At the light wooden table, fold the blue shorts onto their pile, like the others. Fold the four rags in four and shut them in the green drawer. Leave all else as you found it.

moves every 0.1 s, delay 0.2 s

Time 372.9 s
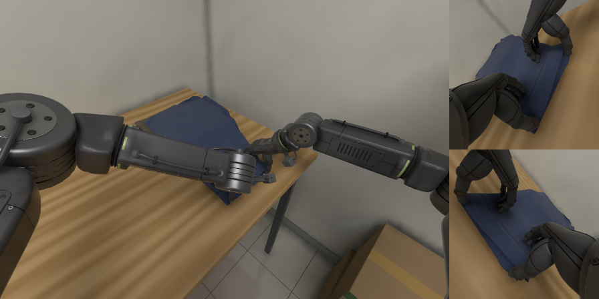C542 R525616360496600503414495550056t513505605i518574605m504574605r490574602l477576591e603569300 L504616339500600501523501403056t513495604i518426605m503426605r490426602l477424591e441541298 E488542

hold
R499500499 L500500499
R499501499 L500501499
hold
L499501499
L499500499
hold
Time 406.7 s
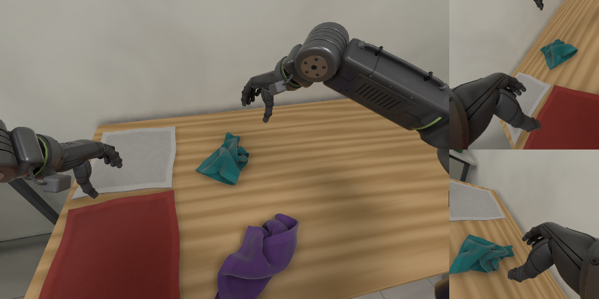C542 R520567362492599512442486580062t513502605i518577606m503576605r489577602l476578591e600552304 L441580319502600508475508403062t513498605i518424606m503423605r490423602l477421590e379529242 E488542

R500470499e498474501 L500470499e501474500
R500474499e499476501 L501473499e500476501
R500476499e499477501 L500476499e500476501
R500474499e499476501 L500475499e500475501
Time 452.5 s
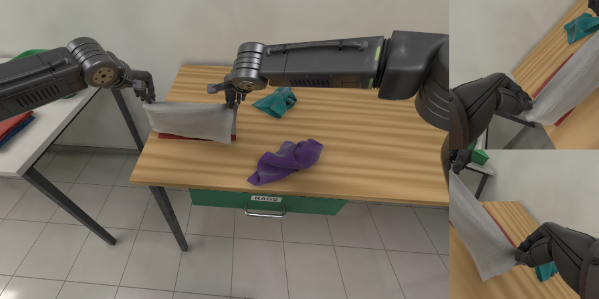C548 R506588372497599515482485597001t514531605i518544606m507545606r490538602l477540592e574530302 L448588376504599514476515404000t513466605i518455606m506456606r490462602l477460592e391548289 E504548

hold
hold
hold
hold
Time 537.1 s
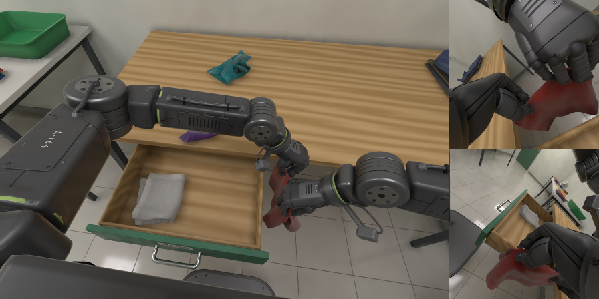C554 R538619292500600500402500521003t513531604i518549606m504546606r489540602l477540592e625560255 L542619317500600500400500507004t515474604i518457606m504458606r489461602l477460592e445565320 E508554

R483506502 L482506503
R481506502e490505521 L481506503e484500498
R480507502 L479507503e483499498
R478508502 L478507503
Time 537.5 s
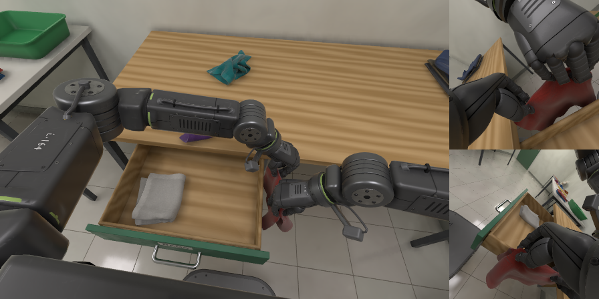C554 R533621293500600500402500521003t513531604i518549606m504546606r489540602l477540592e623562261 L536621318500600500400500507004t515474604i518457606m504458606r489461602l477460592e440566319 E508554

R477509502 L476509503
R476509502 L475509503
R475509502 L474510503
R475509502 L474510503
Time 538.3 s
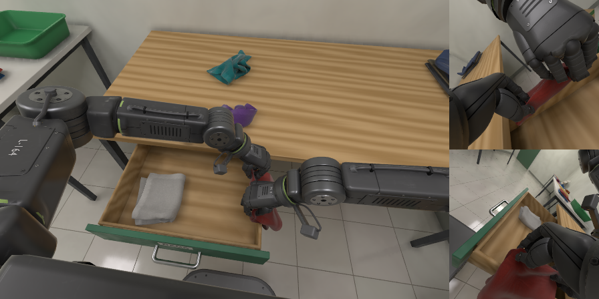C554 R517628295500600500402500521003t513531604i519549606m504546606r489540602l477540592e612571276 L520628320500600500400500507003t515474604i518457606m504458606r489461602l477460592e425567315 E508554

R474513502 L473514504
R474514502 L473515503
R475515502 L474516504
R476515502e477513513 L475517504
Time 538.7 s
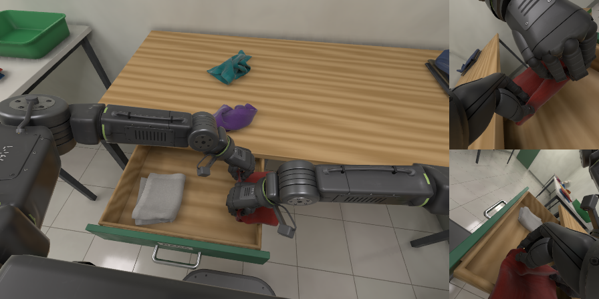C554 R509632296500600500402501521003t513531604i519549606m504546606r489540602l477540592e604576281 L511633322500600500400500507003t515474604i518457606m504458606r489461602l477460592e418569312 E508554

R477516501 L476518503
R478516501 L477517503
R479516501 L479516503500500499500e488503492
R480516501 L481515503500500497500
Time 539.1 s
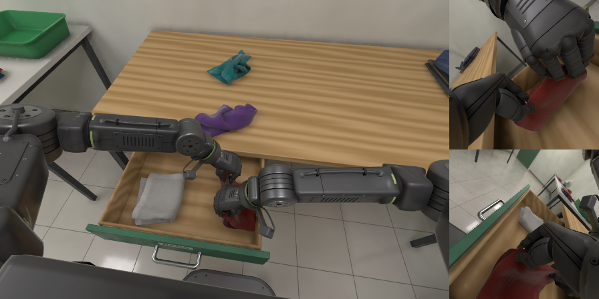C554 R501638297500600500402501521003t513531604i518548606m504546606r489541602l477540592e597581285 L503639323500600500400500507003t515474604i518457606m504458606r489461602l477460592e412571308 E508554

R481515501500500497500 L484513502500500494500
R483514501499500494500 L485513502500500492500
R484513501499500493500 L486511502500500492500
R486512501499500492500 L487510502500500492500
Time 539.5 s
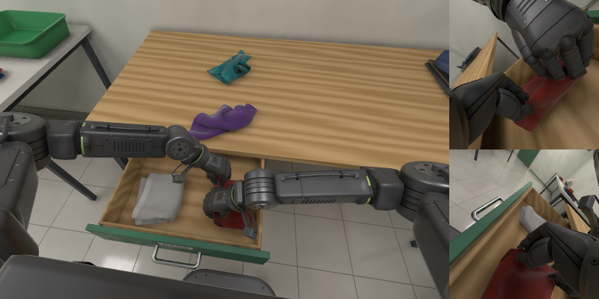C554 R495643298503600499402503521003t513531604i518548606m504546606r489540602l478540592e589585288 L497644323506600499400506507003t515474604i518457606m504458606r489461602l477460592e407573304 E508554

R487511501499500493500 L490509502500500492500
R489509501499500493500m500486492 L491508502500499492500t504459476
R491508501499500494500t506541474 L493507501500499493500
R492507500499500495500 L494505501500499495500
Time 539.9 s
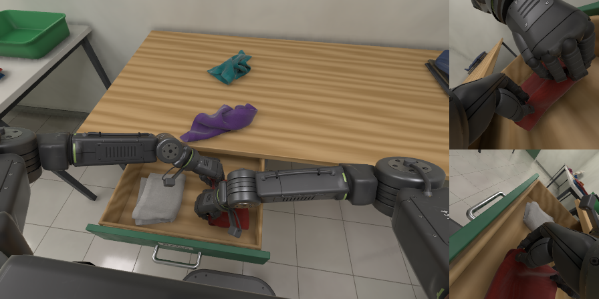C554 R491648298512599497403512520003t514531604i518548606m505546606r489540602l478539592e581587292 L494648324516599499402516507003t515473604i518457606m504458606r489461602l477460592e404577300 E508554

L496503500500500497500
R497502499500501498500
Ri497475487 L500500500
hold
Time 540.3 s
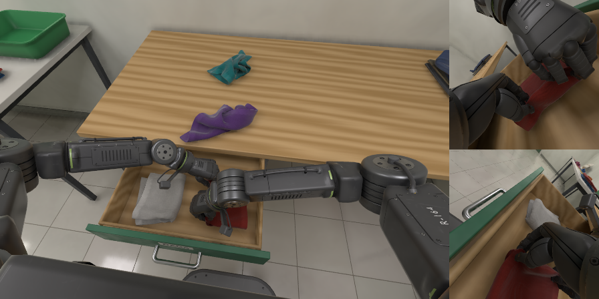C554 R489649299517599496404517520003t514530605i519547606m507545606r489540602l477539592e577587293 L492650324521598498402521507003t515473604i519457606m504458606r489461602l477460592e402579297 E508554

R500499499500500500500
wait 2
Rt505541475i497476487m497488493 Lt504460477i496526485
Rt503531484i498484492m497494495r500502499l498505501 Lt502469485i497517491m500507495r499495501l498494501
R500500500t500506497i499501498m497507499r500512501l497518502 Lt499491497i499496500m500491499r499488501l497484501
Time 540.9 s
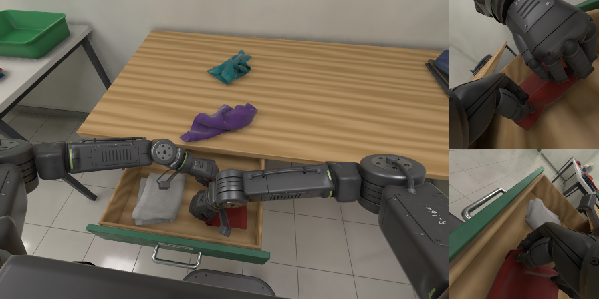C554 R489649299517598496404517520003t514530605i518547606m507545606r489540602l477539592e577587293 L492650324521598498402521507003t515473604i518456606m504458606r489461602l477460592e402580297 E508554

Rt500487500i500514499m499515499r499520501l499523501 Lt498510500i499483499m500484499r500480501l498478501
Rt500484500i502514499m499514499r500516500l501517499 Lt497513501i499482500m501482499r500481500l501481499
Rt501483500i501513499m499513500r501509499 Lt498515500i499484497m501484498r501488499
R500499499t500492500i500505500m500506500r501507500l501505499 Lt499507500i500493499m500493499r501494499
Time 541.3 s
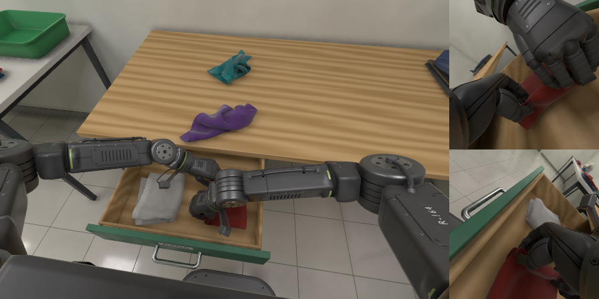C554 R489650299517598496404517520023t513522604i518558605m504558605r489557603l476560593e577587293 L492650325521598499402521507023t513479604i518443606m503444606r489443604l475440593e402580297 E508554

Rt500498500m500502500 Lt500501500i500499500m500498500
Rt500501500i500498500m500499500r500503500 Lm500501501
Rt500502500 L500499499
R499499499i500499500 Lt500499500i500501500m500501500
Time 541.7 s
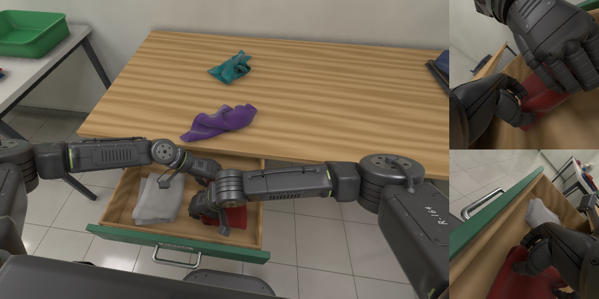C554 R488650299517598496404517520035t513515604i518563605m503563605r490563602l477565592e577587293 L492650325521598499402521507036t513485605i518437606m504436605r490437603l476436592e402580297 E508554

L499499499
L499499499
R499499500
L499499499
hold
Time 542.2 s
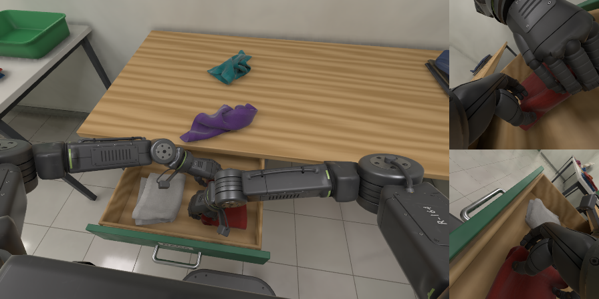C554 R488649299517598496404517520034t513516604i518563605m503563605r490563602l477565592e576587293 L492650325521598499402521507035t513484605i518437605m504437605r490437603l476436592e402579297 E508554

hold
R500500499 L500499499
hold
hold
R497490499 L498493500
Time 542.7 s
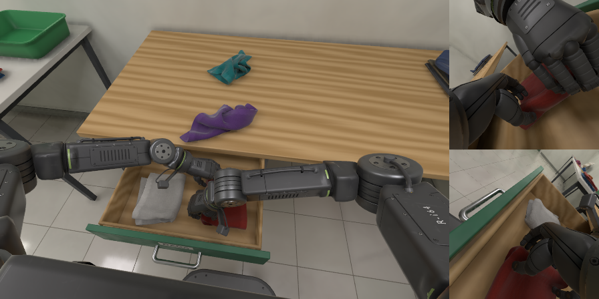C554 R488649299517598496404517520034t513516604i518563605m503563605r490563602l477565592e576587293 L491649325521598499402521507035t513484605i518437605m504437605r490437603l476436592e402579297 E508554

R494481500 L496487500
R493471500 L494481500
R494467500 L494478500
R497460499e499478510 L495475500e492485499
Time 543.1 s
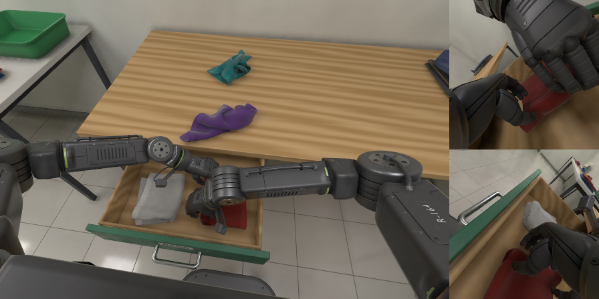C554 R486644299517598496404517520033t513516604i518563605m503562605r490563602l477565592e575585295 L490646325521598499402521507035t513484605i518437605m504437605r490437603l476436592e400577296 E508554

R500455499e501474511 L496472500e492484499
R502451499 L497469500e492483499
R503451499 L498466500e492485498
R505456499501504501500 L499463499e493483499
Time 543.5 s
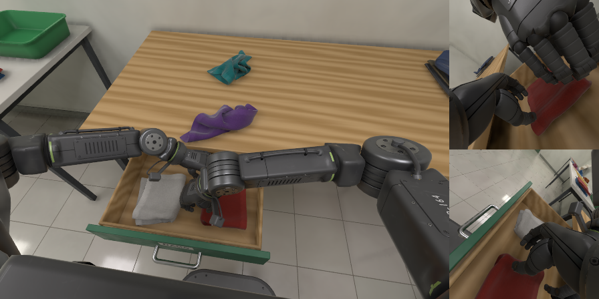C554 R485630299517599496404517520033t513516604i518563605m503562605r490563602l477565592e575577298 L488637325521598499402521507035t513484605i518437605m504437605r490437603l476436592e397572295 E508554

R508464499502508502500 L499462499
R514470500502512504500 L499464499500499500500
R520472502503514505500 L498466499500497500500
R528474504503515505500e532480492 L496469499499493501500
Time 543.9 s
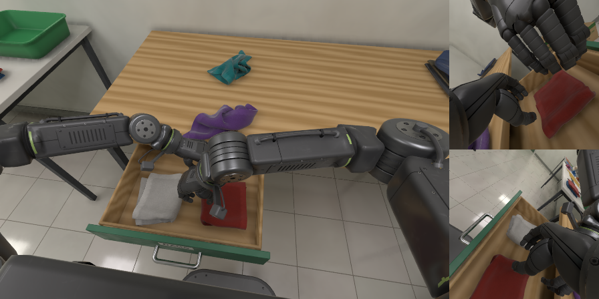C554 R488616299514599497405515528033t513516604i518563605m503562605r490563602l477565592e578571299 L487624325520598499402521507035t513484605i518437605m504437605r490437603l476436592e394566294 E508554

R535475505503516505500e539475488 L493472499499489502500
R542477506503516505500e546478481 L489474499499486503500
R549479507503516505500e551485472 L485475500499485503500
R555481509503515504500 L482476500499485504500
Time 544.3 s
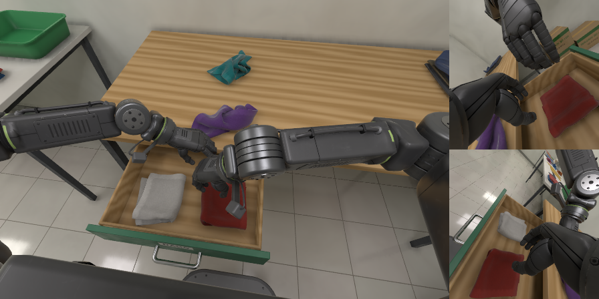C554 R498607301507600499412507546033t513516604i518563605m503562605r490563602l477565592e591564295 L485614325519598500402519495035t513484605i518437605m504437605r490437603l476436592e390561291 E508554

R559483510503515504500 L479478500499486504500
R562485511502514504500 L477480499500486503500
R564488511502514504500 L475482499500487503500
R564490511502513504500 L474485499500488503500
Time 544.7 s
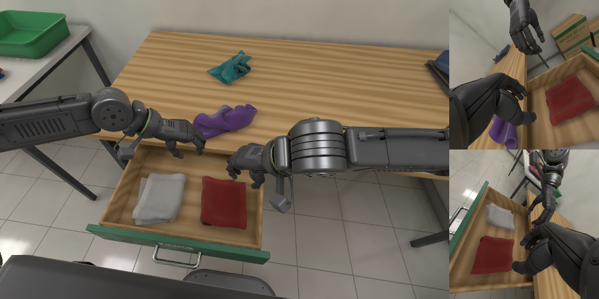C554 R518601305501600501421500562033t513516604i518563605m503562605r490563602l477565592e611560280 L477606326514599502404514478035t513484605i518437605m504437605r490437603l476436592e385556284 E508554

R564493511503513503500 L474487499499488503500
R561495511503511503500 L475490500499489503500
R558497510502510502500 L476491500499490502500
R553497510502509502500 L478494500499492502500
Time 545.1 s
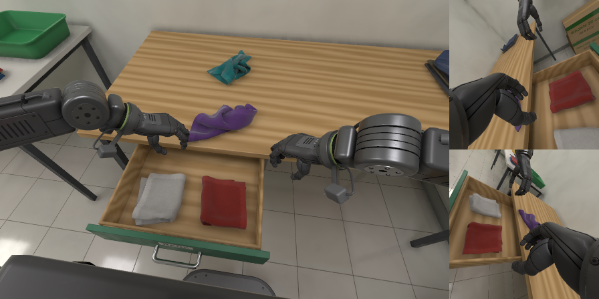C554 R540598309497600505432494573033t513516604i518563605m503562605r490563602l477565592e625557258 L468602326511599504408511463035t513484605i518437605m504437605r490437603l476436592e380554276 E508554

R545498508501508502500 L481495499500493502500
R530499505501505501500 L488497499
L494498499500498501500
hold
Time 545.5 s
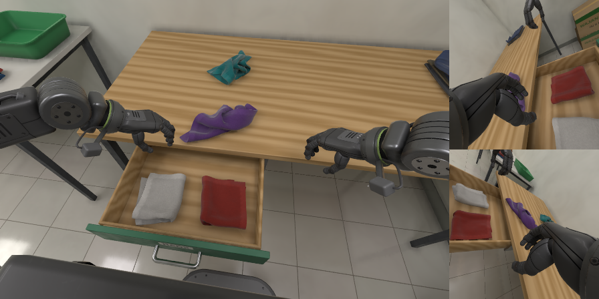C554 R556597313495600507439491579033t513516604i518563605m503562605r490563602l477565592e630555243 L461600326508600504411509455035t513484605i518437605m504437605r490437603l476436592e377552270 E508554

hold
hold
hold
hold
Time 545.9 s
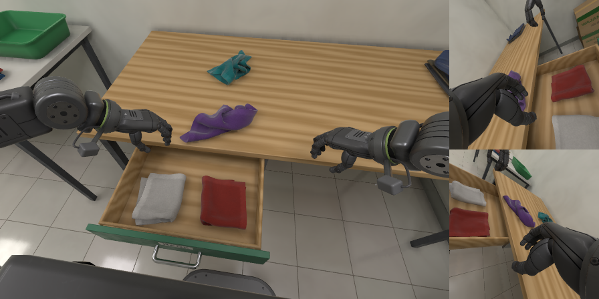C554 R557597313495600507440491579033t513516604i518563605m503562605r490563602l477565592e630555242 L461600326508600504411509455035t513484605i518437605m504437605r490437603l476436592e377552270 E508554

hold
R499499499
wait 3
R501500509500497500500t500497500i500503500m500503500r500503500l500503500 L508499503500500501500t500503500i500497500m500497500r500497500l501497500
R503501521499493499500t500494500i500506500m500506500r500506500l500505500 L516499506500501501500t500505500i500495500m500495500r500495500l501494500
R505501535498489498500i500505500r500505500 L526499511499502502500
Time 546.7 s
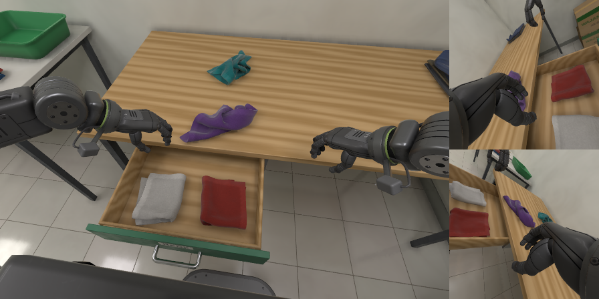C554 R557597313495600507440491579034t513516604i518563605m503563605r490563602l477565592e630555243 L461600326508600504411509455035t513484605i518437605m504437605r490437603l476436592e378552271 E508554

R506501543498486498500 L532499513499503502500l500497500e519500539
R506501548498484498500 L536498515499503503500e523498543
R506501550499483498500 L537497514499504503500
R507501550499483497500 L537497514499503503500
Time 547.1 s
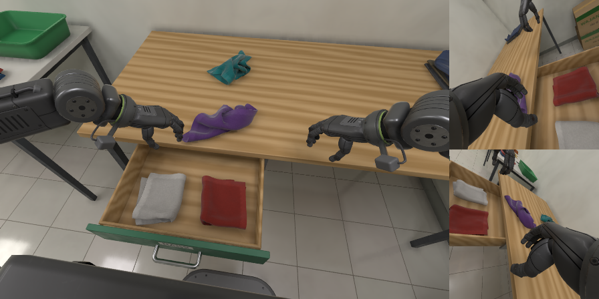C554 R559598325496600504429495570044t513511604i518568605m503568605r490568602l477570592e627556254 L470600330505600502410506457044t512489605i518432605m504432605r490432603l477430592e384553283 E508554

R507500548499483497500 L535497514499503503500
R506500542499485497500 L531497512499503502500
R504500534499488498500 L525498510
R502500520500493499500 L516498505500501501500
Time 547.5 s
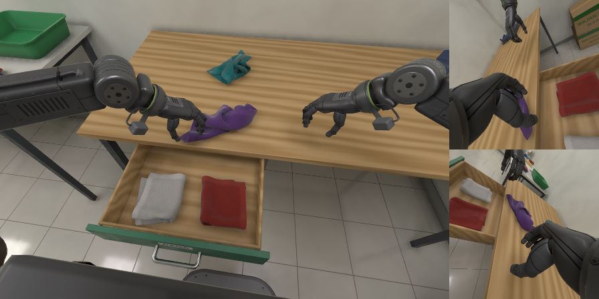C554 R561598342498600500416499554045t513510604i518568605m503568605r490568602l477570592e619558269 L482599335501600500408501461044t512489605i518432605m504432605r490432603l477430592e393552297 E508554

hold
R500499501
hold
hold
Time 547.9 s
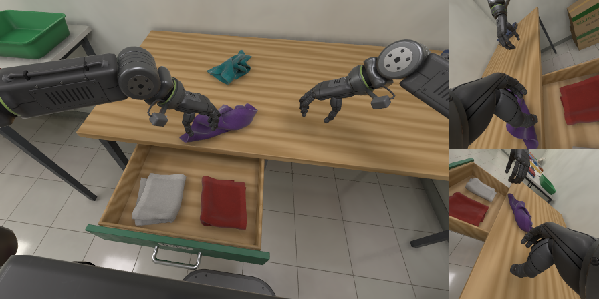C554 R562599349499600499412500547045t513510604i518568605m503568605r490568602l477570592e616559274 L487598337500600500407500462044t512489605i518432605m504432605r490432603l477430592e397552300 E508554

hold
hold
hold
L499500500
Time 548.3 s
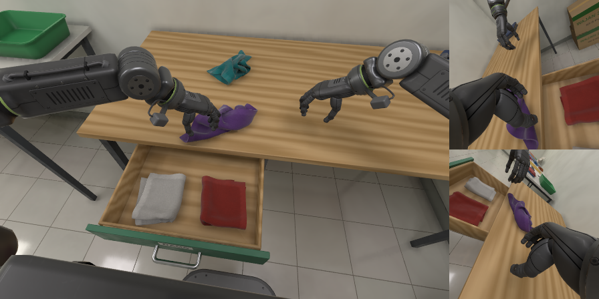C554 R562599350500600500412500547045t513510604i518568605m503568605r490568602l477570592e616559274 L487598337500600500407500462044t512489605i518432605m504432605r490432603l477430592e397552300 E508554

hold
hold
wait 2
B503502500
B513509500
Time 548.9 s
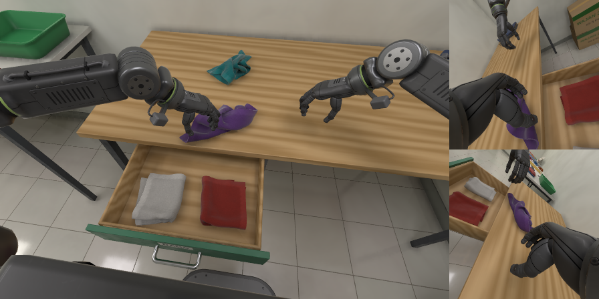C554 R562599350500600500412500547045t513510604i518568605m503568605r490568602l477570592e616559274 L487599338500600500407500462044t512489605i518432605m504432605r490432603l477430592e397552300 E508554

B526519501
B537528502
B543533502
B544533502
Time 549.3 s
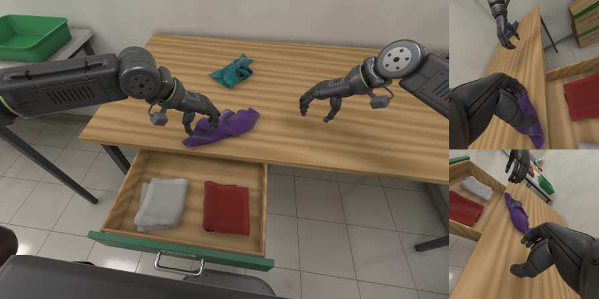C554 R561599351499600500412499547045t513510604i518568605m503568605r490568602l477570592e614559276 L487598338500600500407500462044t513489605i518432605m504432605r490432603l477430592e396553302 E508554

B540529501
B530522501
B517513500
hold
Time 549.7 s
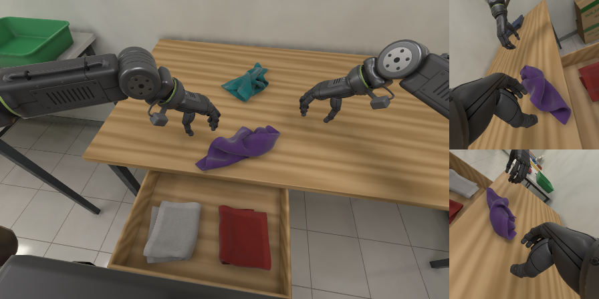C554 R562599349500600499412500547045t513510604i518568605m503568605r490568602l477570592e617559272 L488599337500600499407500462044t513489605i518432605m504432605r490432603l477430592e398552298 E508554

hold
hold
hold
hold
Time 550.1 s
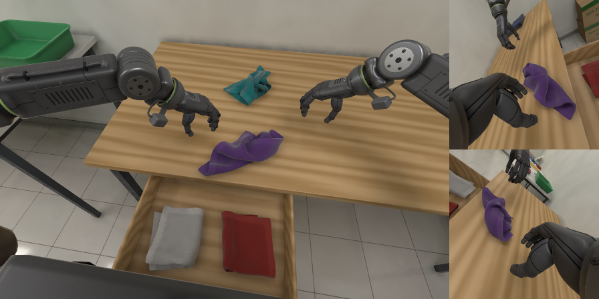C554 R562598350500600500412500547045t513510604i518568605m503568605r490568602l477570592e616559275 L487598337500600500407500462044t513489605i518432605m504432605r490432603l477430592e396552301 E508554

hold
hold
hold
hold
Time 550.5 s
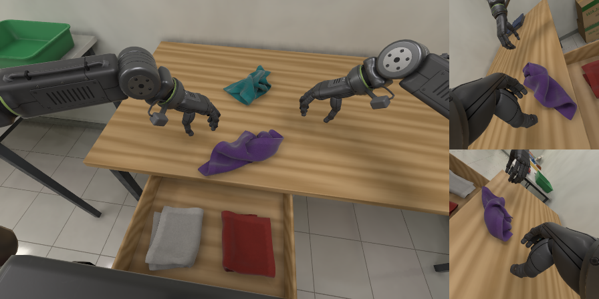C554 R562599349500600500412500547045t513510604i518568605m503568605r490568602l477570592e616559274 L487599337500600500407500462044t513489605i518432605m504432605r490432603l477430592e397552300 E508554

hold
hold
hold
E494498
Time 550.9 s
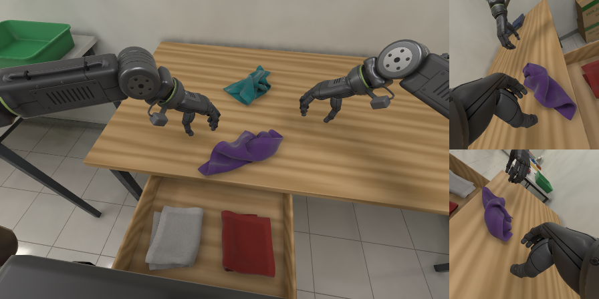C554 R562599350500600500412500547045t513510604i518568605m503568605r490568602l477570592e616559274 L487599338500600500407500462044t513489605i518432605m504432605r490432603l477430592e397552300 E508554

E479495
E466491
E467492
hold
hold
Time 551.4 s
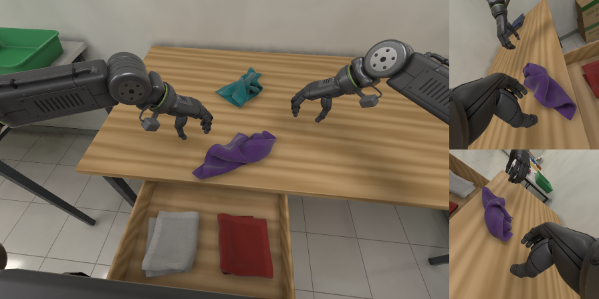C553 R552599354500600500408500539045t513510604i518568605m503568605r490568602l477570592e612559283 L478599336500600500411500454044t513489605i518432605m504432605r490432603l477430592e392553291 E503553

hold
hold
hold
hold
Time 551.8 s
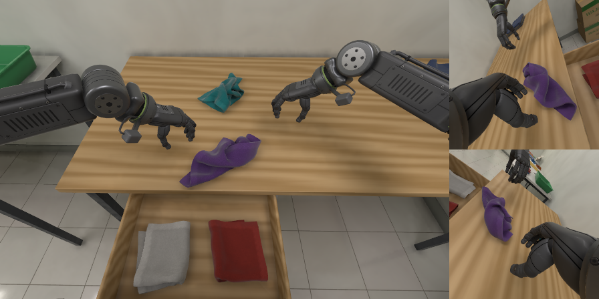C552 R545599356500600500406500534045t513510604i518568605m503568605r490568602l477570592e609560289 L473599334500600500414500450044t513489605i518432605m504432605r490432603l477430592e389553284 E500552

R499499499t500501500i500499500r500499500l500501500 Lt500499500i500501500r500501500
R495499501499503499500t500502500r500497500l500497500 L499500497500502500500t500494500i500505500m500505500r500505500l500504500
R490499503498506497500t500512499i500494500m500497500 L499500495500504500500
R485500504497508496500t500502500i500498500m500498500l500500499 L498500493500505500500t500495500i500505500m500505500r500505500l500504500
R481500504497510495500t500507499i500496500m500498500l500499500 L498501492500506500500t500496500i500504500m500505500r500504500l500504500
R478500505497511495500t500497500i500501500m500498500l500499500 L497503491500507500500t501490498i500506499m500502499l500505500
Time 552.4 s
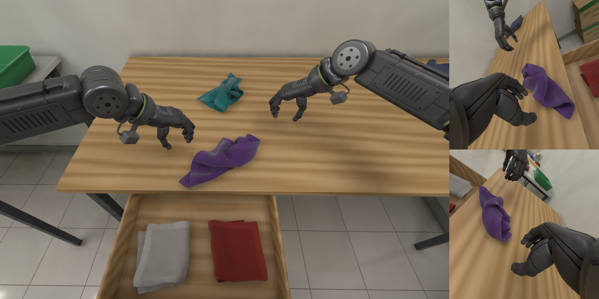C552 R543599357502600497408503539035t513517604i518564605m503567605r490566602l477568592e607559291 L473599333500600500412500453034t513484605i518437605m504437605r490437603l477434592e388553284 E500552

R477500505496513494500 L498504490500509500500t500499500i500502500m500501500l500501500
R475500504495514494500i500501500 L498506490500509500500t500492498i500505499m500502500l500502500
R473500504495515493500 L498507490500510500500t499503501i500499501m500501501
R471502503495516493500 L497509490500510500500i500499500
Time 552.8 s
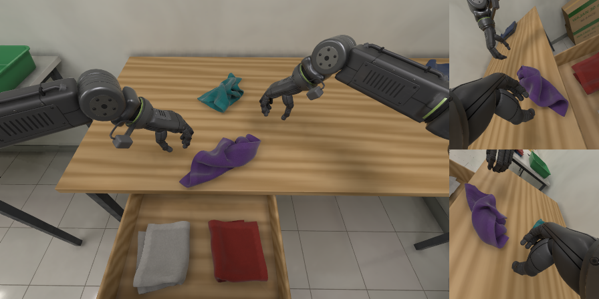C552 R535599359508599492415511552037t513515604i518565605m503565605r490565602l477567592e601557297 L472601330500600500408500462025t513479604i518442605m504440605r490439603l477437592e387554283 E500552

R470502503495516492500 L497510490500511500500
R469503502495517492500e468489519 L498512490500511500500t500502500
R469502502495517492500 L499514490500511500500
R469503501494517492500e463487518 L499515491500511500500
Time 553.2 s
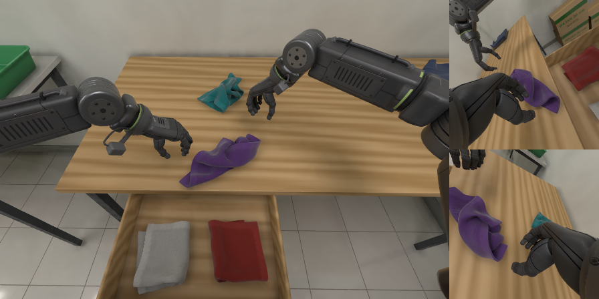C552 R525600360515597482429523566037t513515604i518565605m503565605r490565602l477567592e591554303 L471604327500600500404500474027t512481605i518441605m504440605r490439603l477438592e386556281 E500552

R468504500494517492500e459483516 L499515492500511500500
R466507499492516492500e454482515 L500516493500511500500
R465511497491515493500e451484513 L500516493500510500500
R465515496490514494500e448489511 L500517494500507500500
